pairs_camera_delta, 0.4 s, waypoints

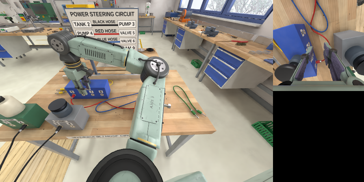R -292 -12 518, -7 70 71, -24 68 -69, 33. Base. Head -16 44. Camera 500, 0 -72 -69

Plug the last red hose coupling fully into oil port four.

position x=+59 y=+10 z=+1 rotation rx=-0.3 ry=-22.8 rz=-22.2 | base forward=+0 left=+0 turn_left=+0.0
